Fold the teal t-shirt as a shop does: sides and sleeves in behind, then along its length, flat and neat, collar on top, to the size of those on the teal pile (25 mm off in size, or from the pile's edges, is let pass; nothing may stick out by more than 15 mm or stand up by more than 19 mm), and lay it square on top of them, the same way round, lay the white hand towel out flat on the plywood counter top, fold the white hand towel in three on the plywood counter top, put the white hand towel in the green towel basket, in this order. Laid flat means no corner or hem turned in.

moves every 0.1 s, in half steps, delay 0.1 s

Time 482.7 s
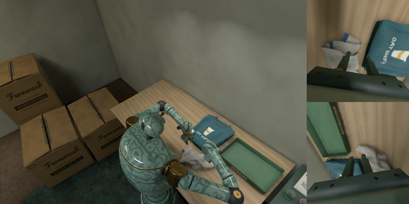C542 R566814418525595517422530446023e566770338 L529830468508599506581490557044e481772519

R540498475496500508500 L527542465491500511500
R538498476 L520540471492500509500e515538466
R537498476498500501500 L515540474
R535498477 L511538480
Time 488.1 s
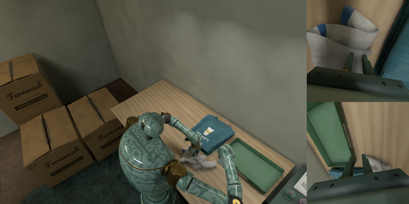C542 R583813408521597515421526445023e562768329 L537855456499600499582501557025e485789505

hold
L501508504502500499497
hold
L501508504504500499497
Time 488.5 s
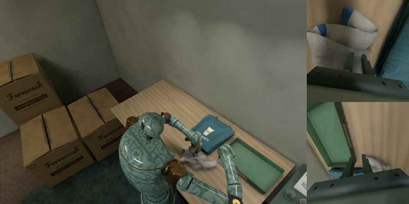C542 R583813408521597515421526445023e562768328 L537855457499600499582502557023e485789505

hold
L501506504501500497497
hold
L501508504502498499497
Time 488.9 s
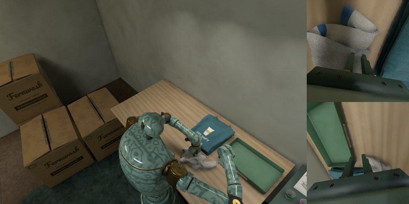C542 R583813408521597515421526445023e562768328 L537855457500600499582501557021e485789505

hold
L501506502502500499497
hold
L501508504501500497497
hold
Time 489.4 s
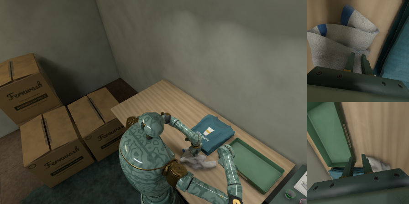C542 R583813408521597515421526445023e562768329 L537855457499600499582501557019e485789505

L501506502502500499497
L501506502502500499497
L499506503502500499497
L499506503502500499497
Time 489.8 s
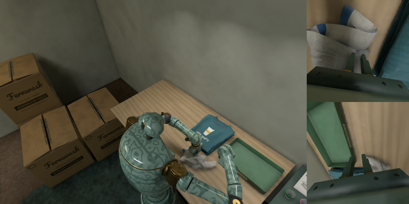C542 R583813408521597515421526445023e562768328 L537855457500600499582501557017e485789505

L501506502502500499497
hold
L499506503502498499497
hold
L499506503499500498497
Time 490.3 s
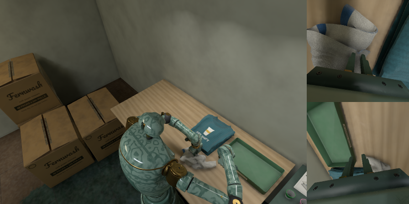C542 R583813408521597515421526445023e562768328 L537855457500600500582501558016e485789505

hold
L500508500502500499497
hold
L498506501502500499497
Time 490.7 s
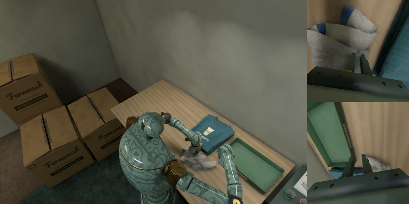C542 R583813408521597515421526445023e562768329 L537855457500600500582500557015e485789505

hold
L499506503500500500497
hold
L498506501500500500497
hold
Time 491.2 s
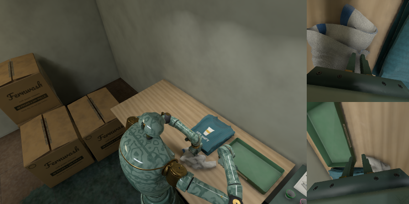C542 R583813408521597515421526445023e562768328 L537855457500600499582501557014e485789505

L498506501502500499497
hold
L500506500500500500497
hold
L498506501500500500497
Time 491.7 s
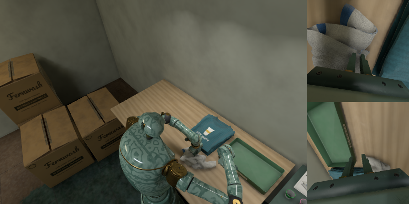C542 R583813408521597515421526445023e562768328 L537855457500600499582501557013e485789505

hold
L498504501502500499496
L496488499
L492468496
L492458496500500500497
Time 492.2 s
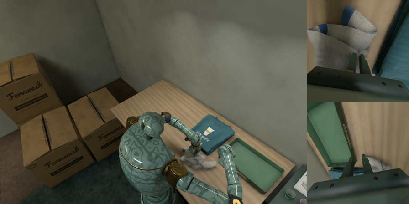C542 R583813408521597515421526445023e562768328 L537852457500600500582500557010e485787506

L492454496
L492454496500500500497
L492454496
L492454496
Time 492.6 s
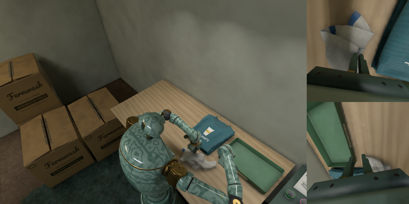C542 R583813408521597515421526445023e562768328 L535842456500600500582500557006e486780509

L492456494
L495472497
hold
hold
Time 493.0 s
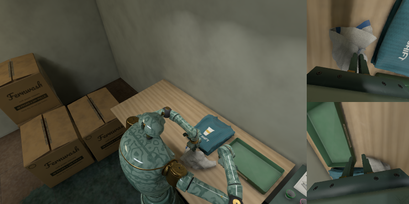C542 R583813408521597515421526445023e562768328 L534836455500600500582500557006e487776510

hold
hold
hold
hold
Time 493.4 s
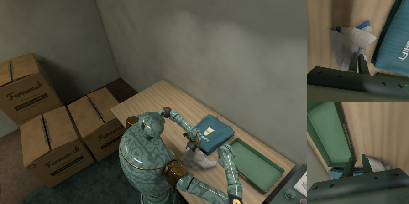C542 R583813408521597515421526445023e562768328 L534836455500600500582500557006e487776510

hold
L499498498
L499486498
L498472501501500497500
L498464501503500495500
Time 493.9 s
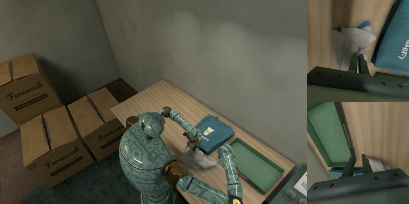C542 R583813408521597515421526445023e562768328 L534833455501600500582499557006e488774511

L499460503505500494500
L499458503505500494500e502474506
L499454504505500494500
L497450505505500494500
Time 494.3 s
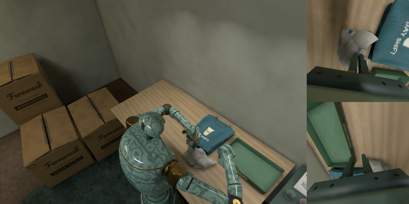C542 R583813408521597515421526445023e562767328 L534824456506600504582493557006e488768512

L495446506505500494500
L497444505505500494500
L495440506504500492500
L494438508506500492500
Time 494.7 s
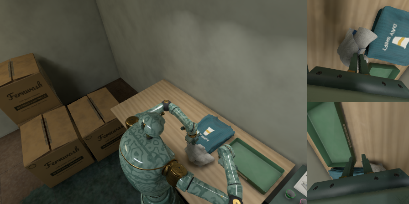C542 R583813408521597515421526445023e562767328 L533812457511599507581487557006e488757514

L495434510506500492500
L495430510506500492500e492450507
L493428513506500492500e491452505
L493426513506500492500
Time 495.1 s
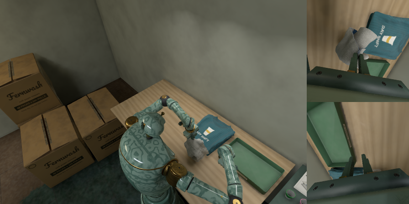C542 R583813408521597515421526445023e562768328 L532796459517598511580479556006e486746516

L494422514508500491500
L493416517509500489500
L491414518512500484500
L493406523513500481500
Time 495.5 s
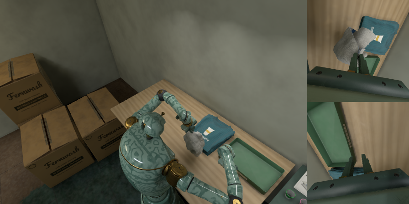C542 R583813408521597515421526445023e562768328 L530778463527595518578468554006e481731516

L492402528513500481505e463436503
L491398532513500481500e459442504
L490396536515500481500e452442507
L490398543515498481500e450448507
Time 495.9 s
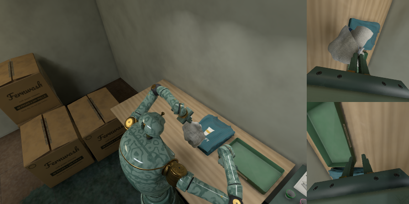C542 R583813408521597515421526445023e562768328 L528756470540588527572452550006e472717518

L489402545513498481500
L489408547513500481500
L490418549515500481500
L489426552515500481500
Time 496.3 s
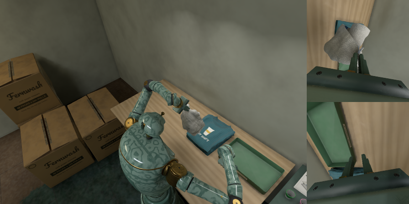C542 R583813408521597515421526445023e562767328 L526736480552578536564437544006e460710520

L487436554513500481500
L488446556510500486500e466510525
L489452560507500489500e468516527
L491456566507498489500e469520528
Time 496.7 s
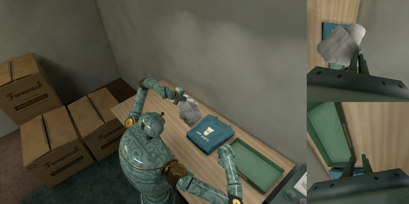C542 R583813408521597515421526445023e562768328 L524723493560569541556427539005e452711526

L488458571508498491500e471524528
L488460575506500492500
L490464576506500492500
L490468576506500492500
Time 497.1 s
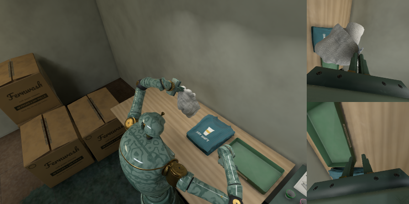C542 R583813408521597515421526445023e562768328 L521715509564563544551422536005e446717532

L491472578506500492500
L490476576506500492500
L491478574506498492500
L491480574506498492500
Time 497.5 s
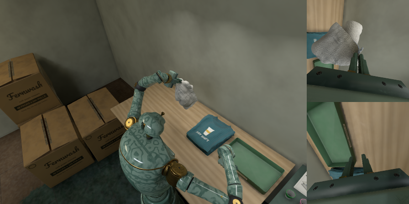C542 R583813408521597515421526445023e562768328 L519709526567557547547418533005e441725537

L493484571505500494500e493540517
L492488568505500494500
L492490563505500494500
L493492559505500494500
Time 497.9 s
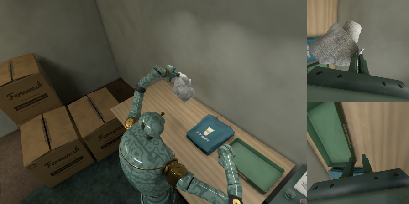C542 R583813408521597515421526445023e562768328 L518707542570553548544415530005e439732540

L493494550503498495500
L496496528
L499498509501500497500
hold
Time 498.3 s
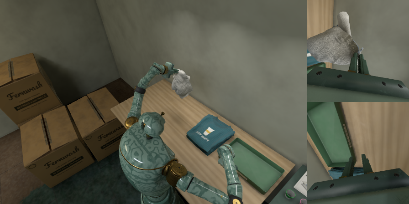C542 R583813408521597515421526445023e562768328 L517706549571551549542414529005e438735541

hold
hold
hold
hold
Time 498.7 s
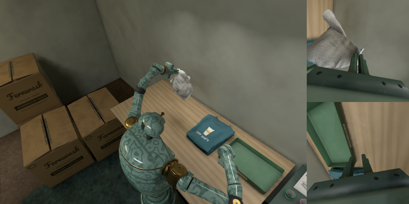C542 R583813408521597515421526445023e562768328 L517706549571550549541414529005e438735541

hold
hold
hold
hold
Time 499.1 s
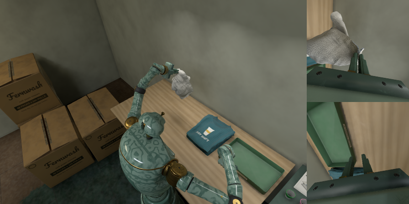C542 R583813408521597515421526445023e562768328 L517706549571550549541414529005e438735541

hold
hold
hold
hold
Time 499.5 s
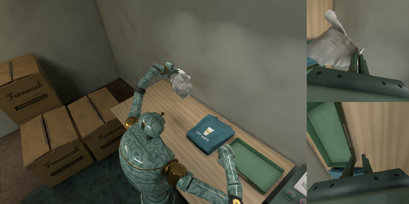C542 R583813408521597515421526445023e562768328 L517706549571550549541414529005e438735541

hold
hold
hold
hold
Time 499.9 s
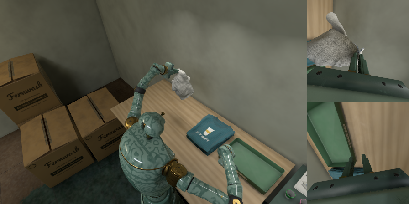C542 R583813408521597515421526445023e562768328 L517706549571550549541414529005e438735541

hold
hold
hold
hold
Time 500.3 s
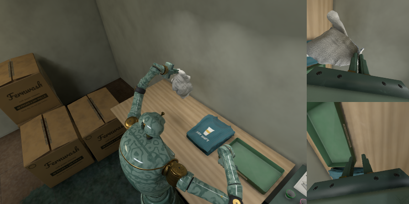C542 R583813408521597515421526445023e562768328 L517706549571550549541414529005e438735541

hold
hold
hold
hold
